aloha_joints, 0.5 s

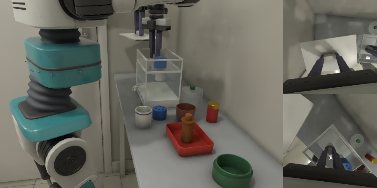R joints 94 2 -93 72 -85 89 -124, 482 42 194, 1 0 -100, 23 -97 0, 20. L joints 112 37 -110 73 -71 90 -160, 553 263 272, 0 0 -100, -23 -97 0, 49. Torso joints 390. Base. Camera -216 -767 420, 57 74 -37, 80 -60 2
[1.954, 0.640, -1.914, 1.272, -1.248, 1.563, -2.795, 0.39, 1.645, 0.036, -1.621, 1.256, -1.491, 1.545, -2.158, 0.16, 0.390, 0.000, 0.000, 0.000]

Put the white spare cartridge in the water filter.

[1.958, 0.639, -1.912, 1.268, -1.246, 1.568, -2.796, 0.31, 1.645, 0.034, -1.621, 1.254, -1.485, 1.550, -2.158, 0.35, 0.388, 0.000, 0.000, 0.000]
